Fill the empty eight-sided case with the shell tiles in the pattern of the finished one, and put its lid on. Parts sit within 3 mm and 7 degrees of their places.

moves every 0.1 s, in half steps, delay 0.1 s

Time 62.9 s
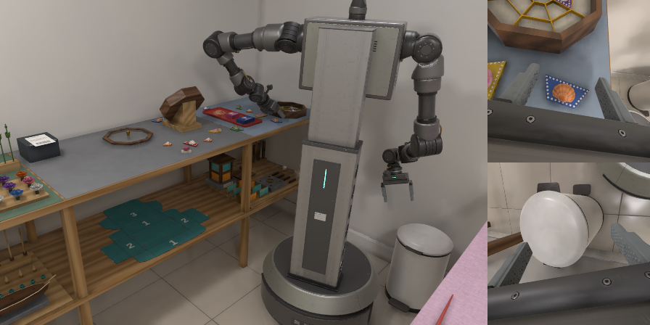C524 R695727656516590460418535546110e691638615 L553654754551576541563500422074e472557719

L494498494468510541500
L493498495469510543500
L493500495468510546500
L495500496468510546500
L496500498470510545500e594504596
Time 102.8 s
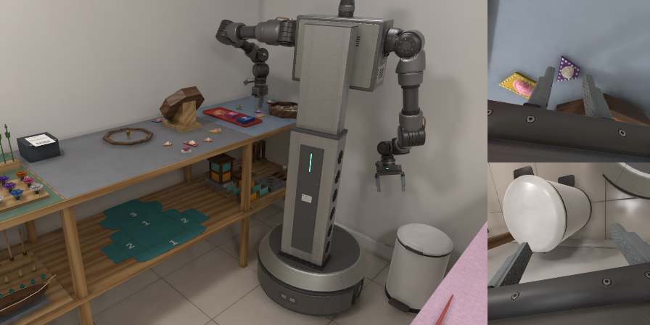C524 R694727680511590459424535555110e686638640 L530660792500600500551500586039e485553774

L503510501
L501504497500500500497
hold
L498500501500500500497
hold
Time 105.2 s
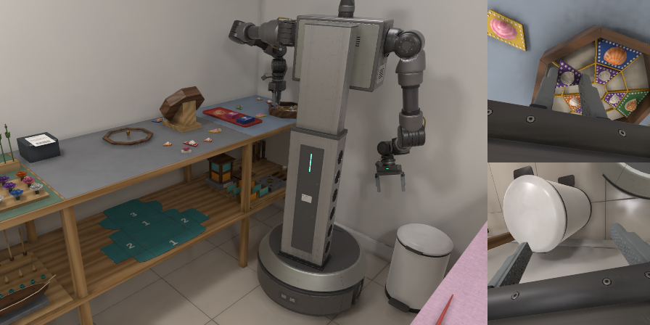C524 R694727680511590459424535555110e686638641 L558650787500600500566500575030e506553791

L536502491
L519500496499504498500
hold
hold
hold
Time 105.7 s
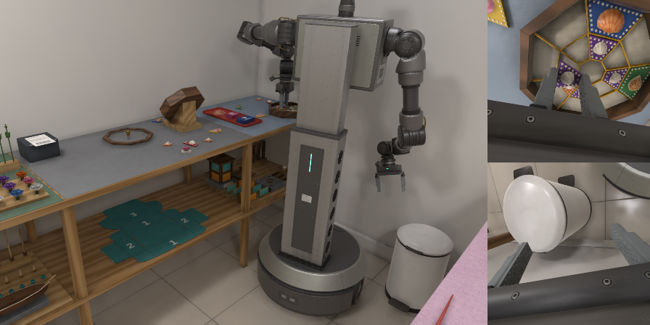C524 R694727680511590459424535555110e686638641 L564650786500600500570500572030e510554794

L499510498503498501500
L498522497505498502500
L498528497
L499526498
L500520500
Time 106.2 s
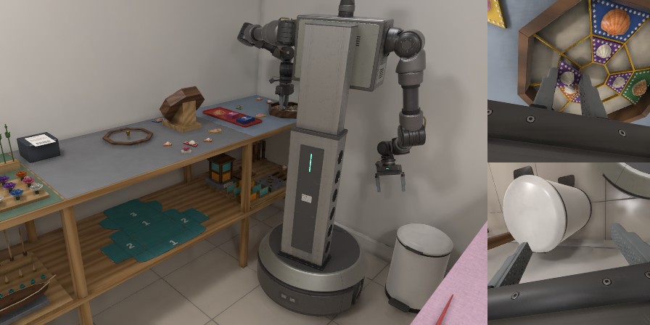C524 R694727680511590459424535555110e686638641 L564656785499600502569499572030e512558794

L500512500
hold
L500502500
hold
L500500500
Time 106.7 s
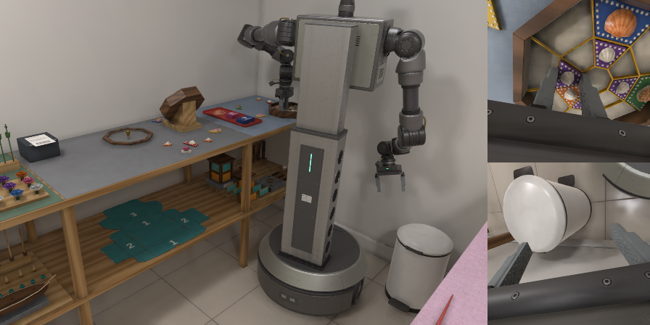C524 R694727680511590459424535555110e686638641 L564657786500600502569499572030e512559794

L500498500500500500505
hold
hold
hold
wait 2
L500472500
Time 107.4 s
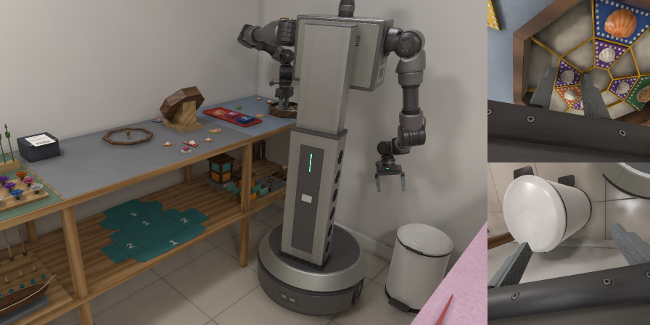C524 R694727680511590459424535555110e686638641 L564657786500600502569499572035e512558794

L499446503500500500539
L496456518500494500500
L491482537500486500500
L484496564498474501500
L479500588498464501500e486482496
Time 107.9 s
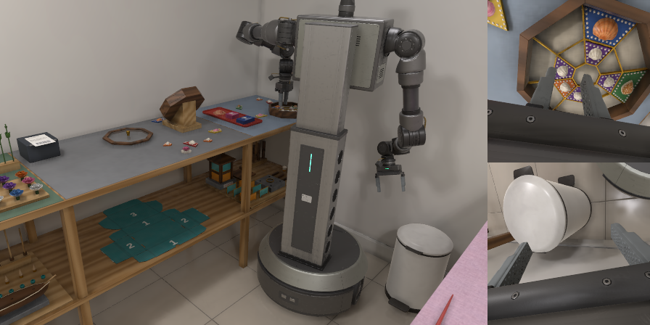C524 R694727680511590459424535555110e686638641 L562649793499600502561499579035e508553793

L477500601500456500500
L474498609500450500500
L473500610499448498500
L473504610499448498500
L473514610500450500500
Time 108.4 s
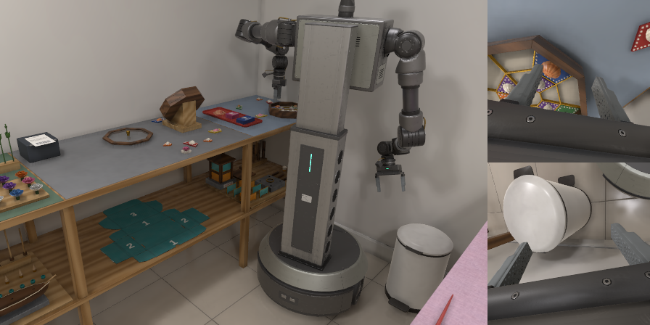C524 R694727680511590459424535555110e686638640 L555649822500600500520500598074e510552794

L475522606500452500500
L479524597502456499500
R500500500 L482520582502462499500
L485512559501472502500
L490506540501482502500
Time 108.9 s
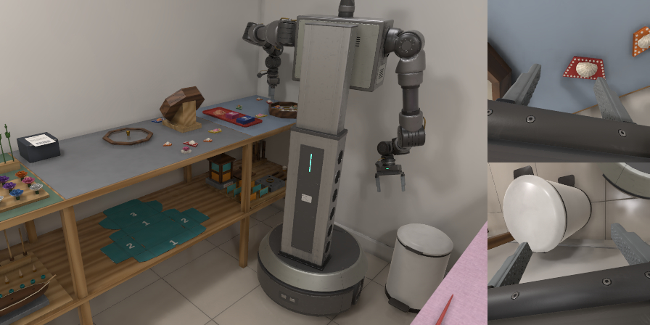C524 R694727680511590459424535555110e686638640 L549654844501600499485501599074e522557799

L495502519503490501500
hold
hold
hold
L502518499498502501500
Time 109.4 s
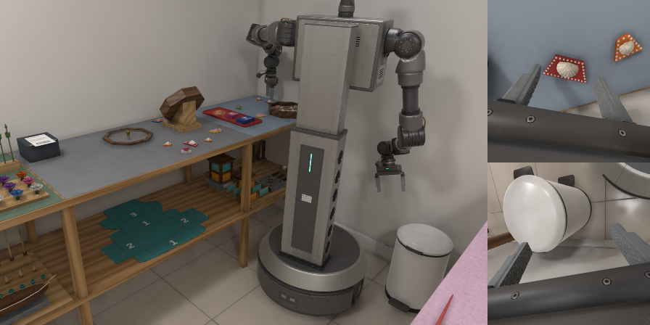C524 R694727680512590459424535555110e686638640 L548655848500600500479500598074e523557799

L503532498
L503534498
L500526500500500500497
L499518498
L500510500
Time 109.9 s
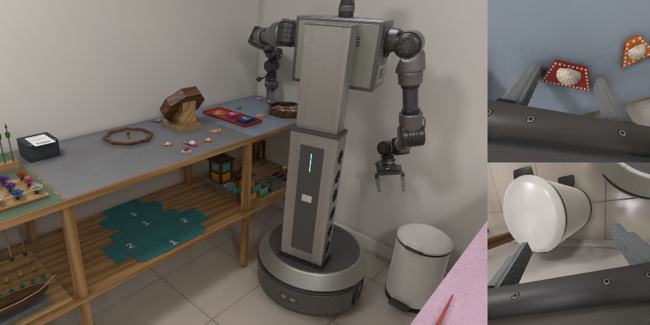C524 R694727680511590459424535555110e686638640 L549661848500600499479501598074e526562800

L502504499500500500497
hold
L500500500500500500497
hold
L500500500502500499497
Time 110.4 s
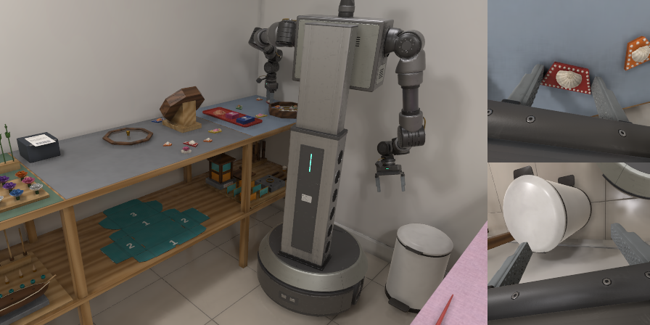C524 R694727680511590459424535555110e686638640 L549662847500600499479501598067e527562800

hold
L499500498500500500497
L500500500500500500497
L500500500500500500497
L502494499500500500497
L502468492500502500500e488470502
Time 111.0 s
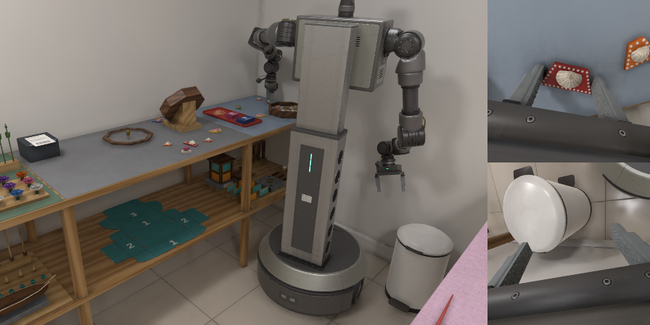C524 R694727680511590459424535555110e686638640 L549662847500600500479500598066e526562800

L505440481500508500497e468454495
L515436445500532500500
L527450414500558500500
L531472397500572500500
L534490389498578501500
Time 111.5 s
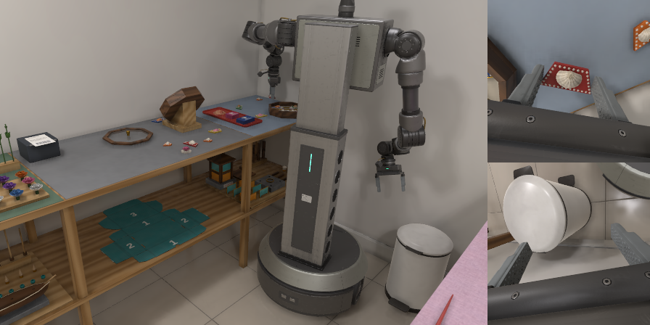C524 R694727680511590459424535555110e686638640 L553650834500600501509499600066e513552796

L534500386498580501500
L535502388498580501500e487496494
L535502388497580499500e497496499
L535500388499580498500e506498503
L534504386500580500500
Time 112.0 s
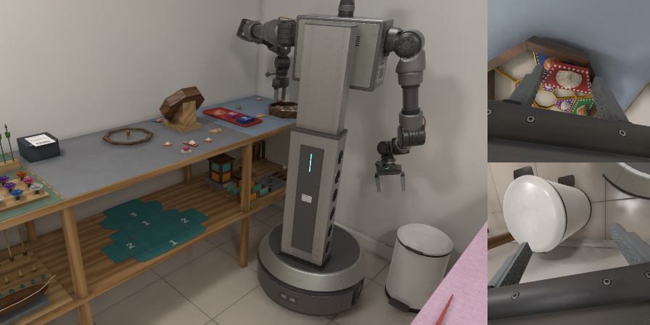C524 R694727680511590459424535555110e686638641 L562649804500600500573500568066e510551794

L534506389498578501500
L532508402497568499500
L526506416497560499500
L519504436498544501500
L512502461500528500500
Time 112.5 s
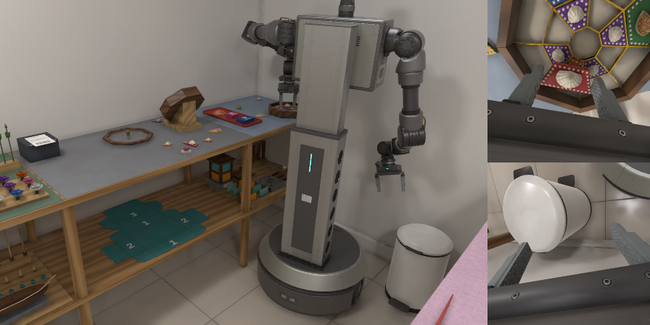C524 R694727680511590459424535555110e686638641 L571651777500600500600500508066e520555799

L505500481500514500500
L501500493
hold
hold
L501514497
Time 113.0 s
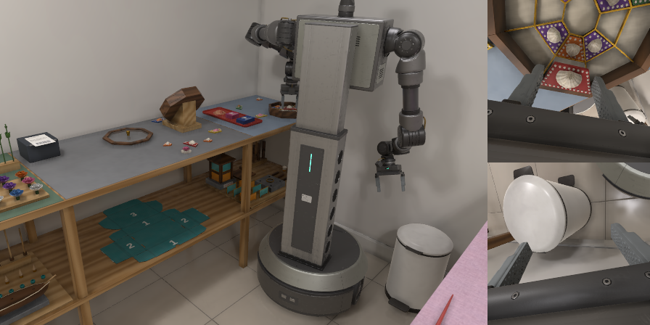C524 R694727680511590459424535555110e686638641 L571651775500600500600500502066e522556799

L500528496503500501500
L500530496
L500524496
L499514498
L500506500
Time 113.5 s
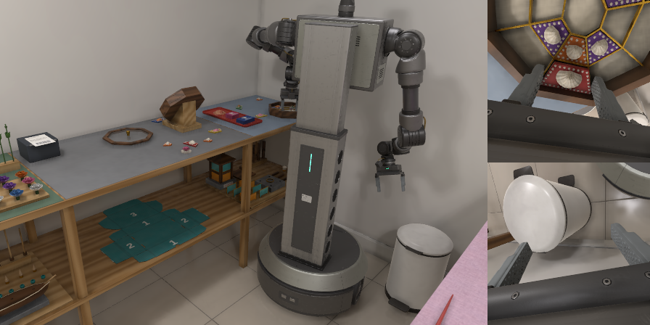C524 R694727680511590459424535555110e686638641 L571657774499600501600501501066e524561799

L500502500
hold
hold
L500500500500500500504
hold
hold
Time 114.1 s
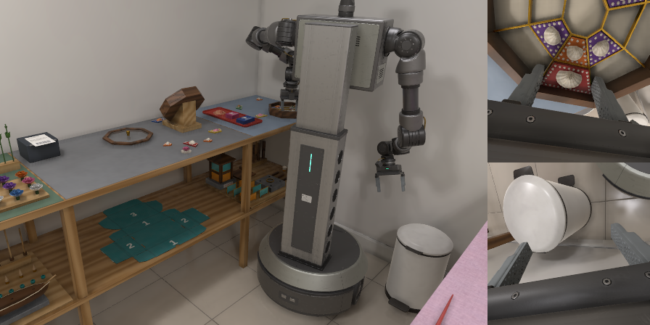C524 R694727680511590459424535555110e686638641 L571658774499600501600501501070e523561799

hold
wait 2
L500470500e503474505
L499444503500498500497
L492454518500496500500
L482482538500490500500
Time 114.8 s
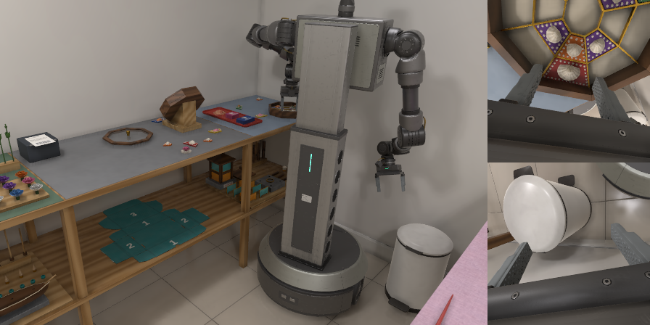C524 R694727680511590459424535555110e686638641 L571650775500600502600500502070e522555799

L471496567500482500497
L461500589500474500500
L453500605503468501497
L452500610503466501500
L451500613503464501497
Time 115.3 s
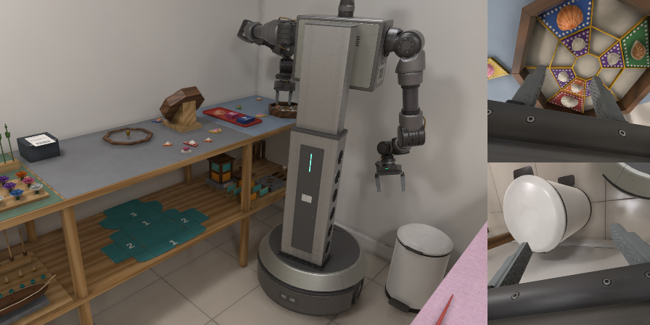C524 R694727680511590459424535555110e686638641 L561649796499600502597501524061e508552793

L450500615503464501500e487488494
L450500615503464501497
L452500614503466501500
L451500613504466502497
L451502613504466502500
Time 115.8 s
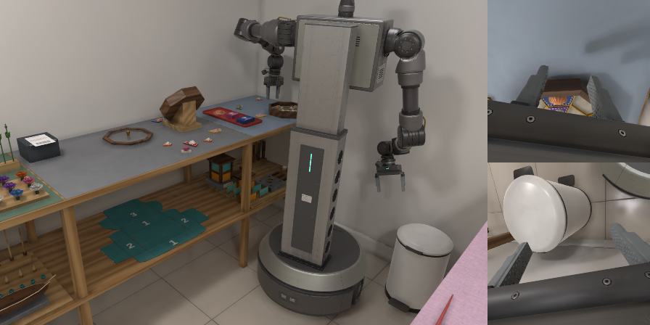C524 R694727680511590459424535555110e686638640 L547649830497600503582501557052e508550793

L452510614504464502497
L454520609504466502500
L458526597503470501497
L466524581501476502500
L474516560501482502497
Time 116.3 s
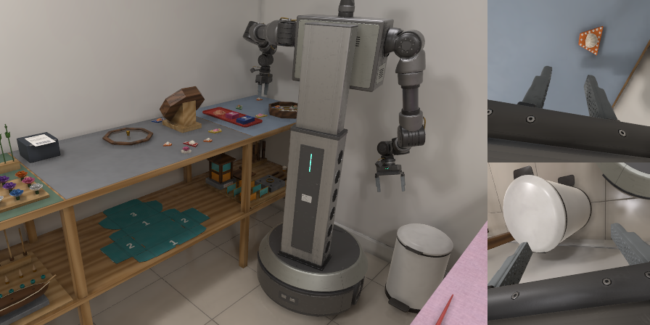C524 R694727680512590459424535555110e686638640 L534654857496600503563500578046e526557800

L485508543501486502500
L494504522501492502497
L499500507
hold
hold
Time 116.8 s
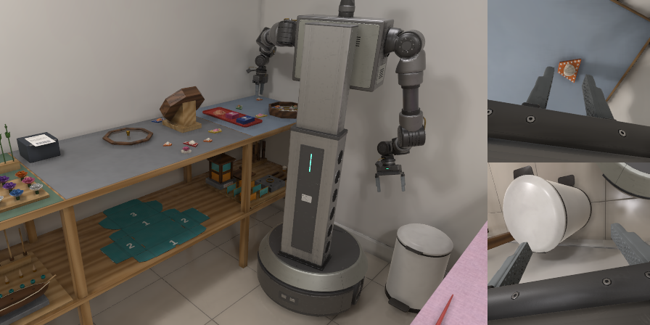C524 R694727680511590459424535555110e686638640 L532655862495600503557500582040e537562802

L500516500501502502500
L502530499
L502532499
L500524500502500499497
L500516500
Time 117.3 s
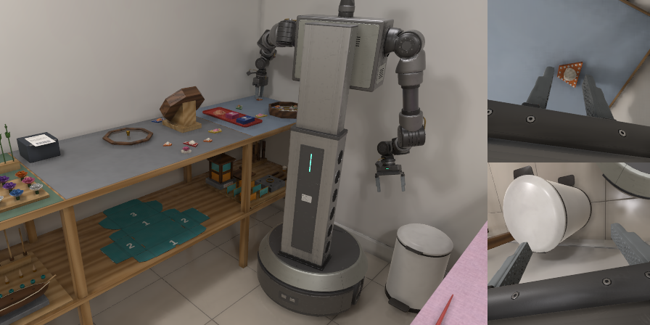C524 R694727680511590459424535555110e686638640 L533661862495600504558500581037e540567802

L499510498500500500497e503506498
Le504502500
L501500502500500500497
hold
L500500500500500500497
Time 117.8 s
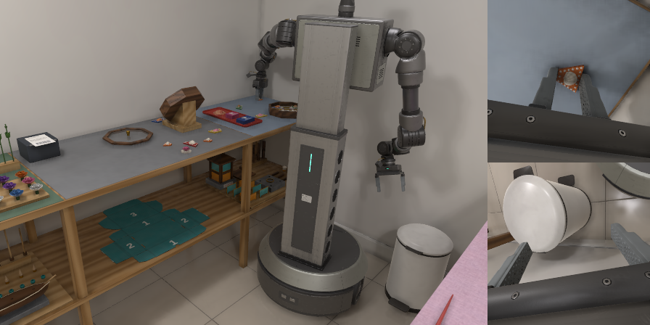C524 R694727680511590459424535555110e686638640 L532662862495600504558500581031e541568802

hold
L500500500500500500497
L500500500500500500497
L500500500500500500497
L499500498500500500497
L499500498500500500497
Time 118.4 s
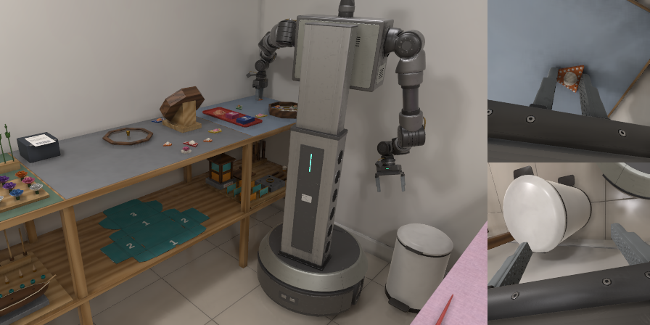C524 R694727680511590459424535555110e686638640 L532662862495600504558500581030e541568802

hold
L502494499500500500497
L505468493
L511442482500504500500
L526440460500514500500
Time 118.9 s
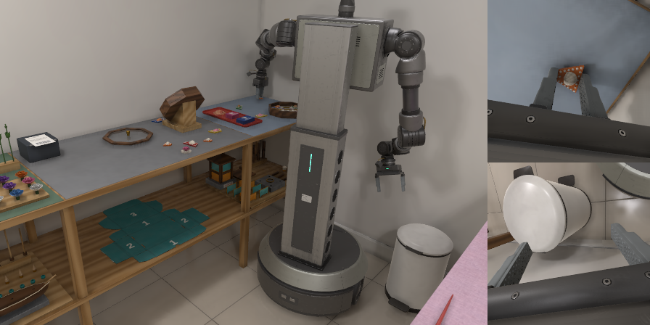C524 R694727680511590459424535555110e686638640 L533656861495600504559500581030e533561802

L544452436500524500500
L558468419500532500500
L568486404499538498500
L575498393497540499500
L578502389497542499500
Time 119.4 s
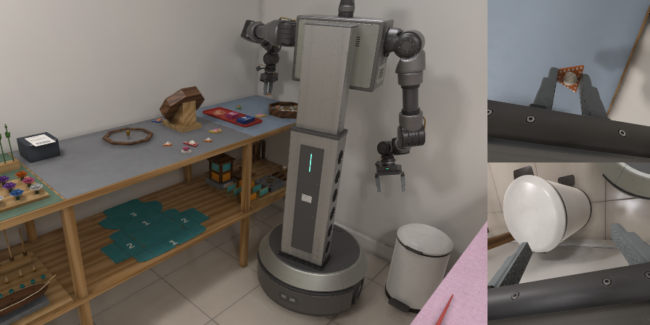C524 R694727680511590459424535555110e686638640 L549649839496600506580500560030e514552796

L578502389497544499500
L577504388497544499500e506498503
L577504388497542499500e525500511
L578506387497542499500e539506517
L573508394498540501500
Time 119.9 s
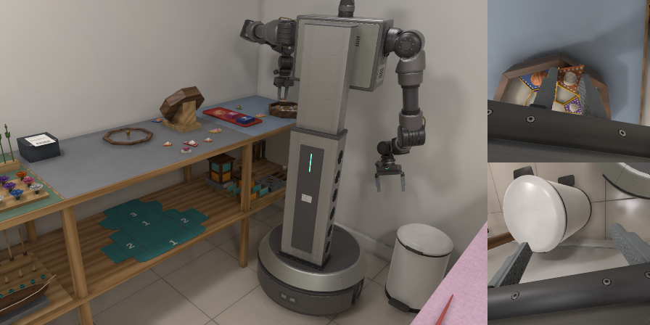C524 R694727680512590459424535555110e686638641 L569649810499600507597500525030e517552797

L563510409498536501500
L549508428497528499500
L533504449497520499500
L519502469499512498500
L508502486
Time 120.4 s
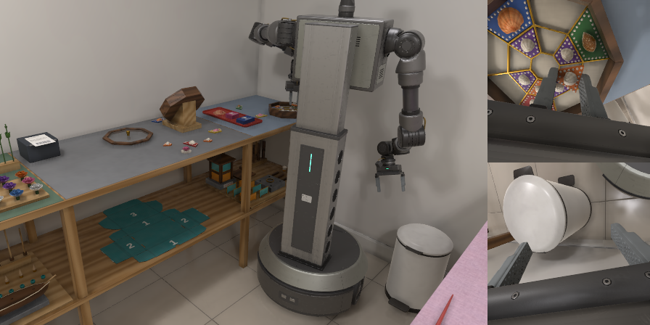C524 R694727680511590459424535555110e686638640 L581650793500600506600500502030e527556801

L502500496
L500500500498500501500
hold
hold
L498510501503500501500
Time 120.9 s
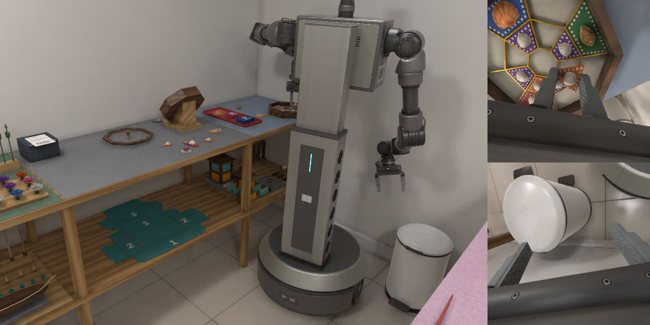C524 R694727680511590459424535555110e686638640 L581651793500600506600500501030e528556801

L498522501505500502500
L498530501
L500528500
L500520500
L500510500
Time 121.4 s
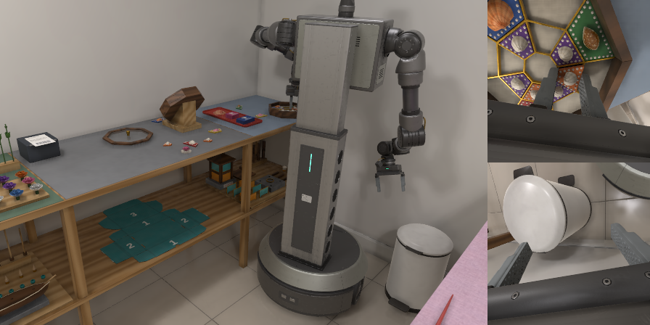C524 R694727680511590459424535555110e686638640 L581657793499600508600501501030e529560801

L500504500
hold
hold
L500500500500500500505
hold
hold
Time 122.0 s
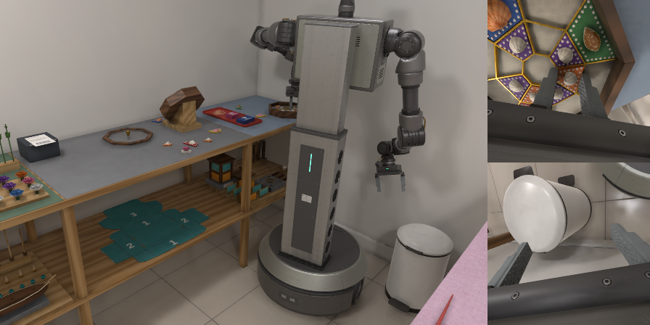C524 R694727680511590459424535555110e686638640 L581657793499600508600501501035e529560801

hold
hold
hold
L500470500
L496444500500498500539
L480454505500492500500e480462497
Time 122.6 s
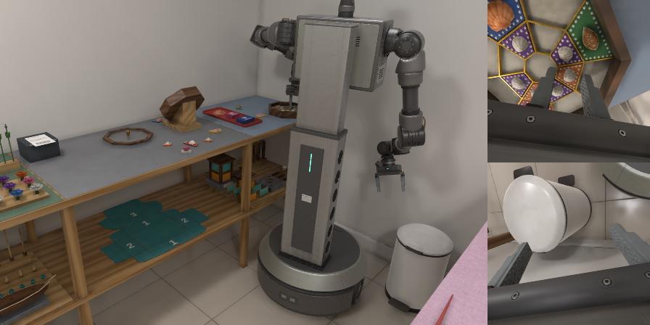C524 R694727680511590459424535555110e686638640 L580652793499600508600500502035e528557801

L459482509500484500500e459480489
L431496516498466501500e434490477
L405500524498450501500
L391500527497440499500
L384500527496436498500
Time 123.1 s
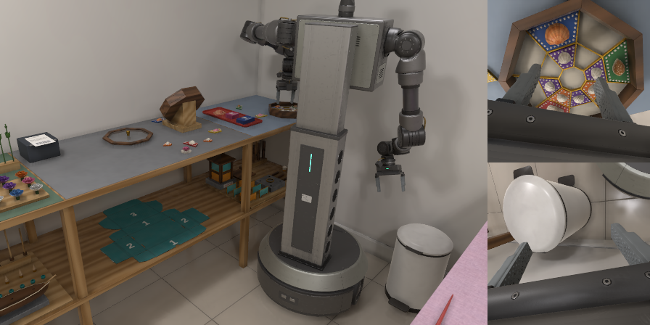C524 R694727680511590459424535555110e686638641 L561649798497600506593501536074e509553793

L382500528496434498500
L382500530496434498500
L382500530496434498500
L382502530498434497500
L382512528498436497500
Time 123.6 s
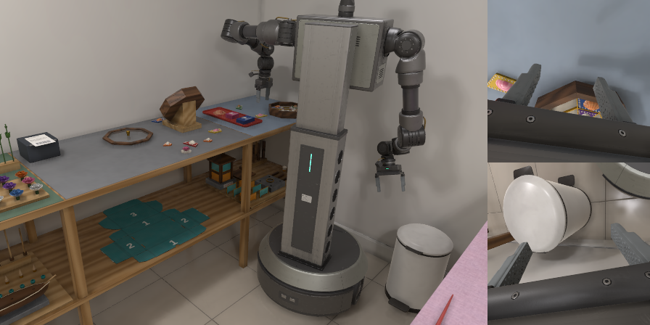C524 R694727680511590459424535555110e686638641 L529649806498600501555500584074e486551776

L387520527498436497500
L399522525501442497500
L413520522502452499500
L437512515501466502500
L458506510501476502500
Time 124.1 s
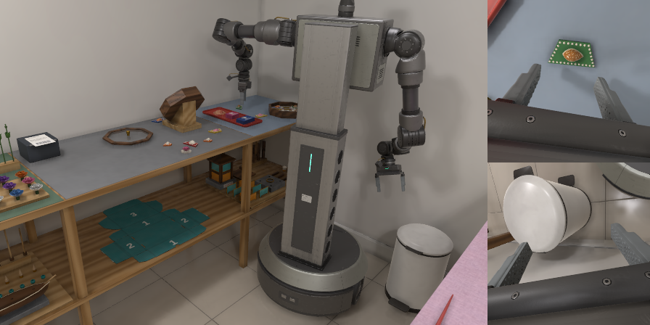C524 R694727680511590459424535555110e686638641 L504654812500600500510500600074e479550768

L481502506500488500500
hold
hold
hold
hold
L500514500
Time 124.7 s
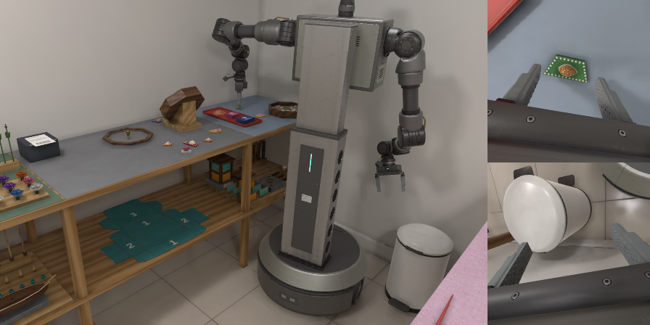C524 R694727680511590459424535555110e686638641 L501655812500600500504500600074e479550768

L499530498500498500500
L499532498
L500526500500500500497
L500516500
L502510499
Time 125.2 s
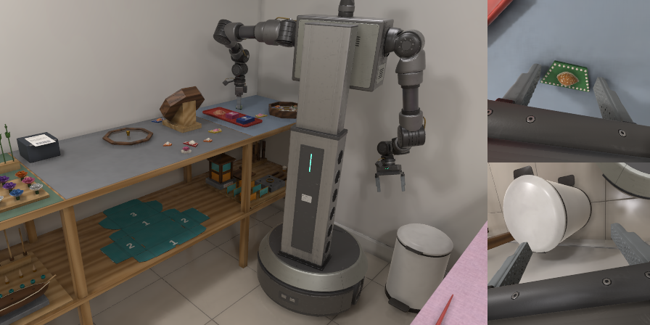C524 R694727680511590459424535555110e686638641 L501662812500600500504500600071e481552770

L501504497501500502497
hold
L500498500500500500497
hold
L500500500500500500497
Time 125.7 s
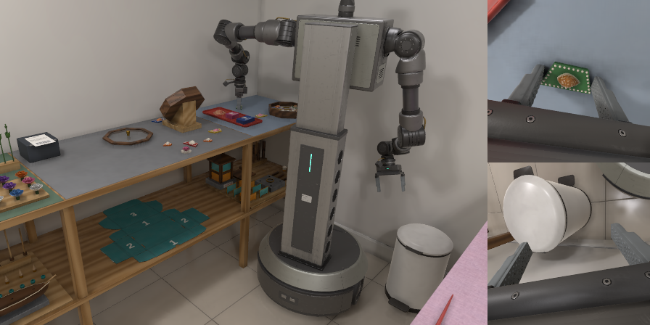C524 R694727680511590459424535555110e686638641 L501662812500600500504500600066e481552770

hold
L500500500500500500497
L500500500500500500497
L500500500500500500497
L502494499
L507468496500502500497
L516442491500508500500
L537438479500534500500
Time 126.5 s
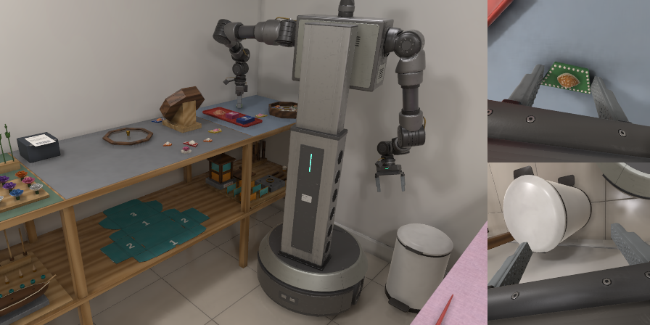C524 R694727680511590459424535555110e686638641 L504654811500600500509500600067e479550768

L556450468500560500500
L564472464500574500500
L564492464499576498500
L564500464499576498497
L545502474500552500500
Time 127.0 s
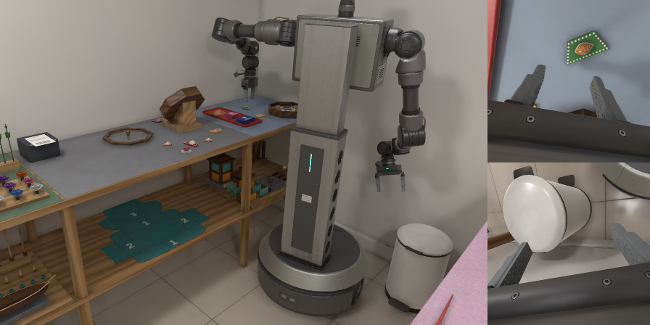C524 R694727680511590459424535555110e686638641 L520649802500600500569500573061e479549768

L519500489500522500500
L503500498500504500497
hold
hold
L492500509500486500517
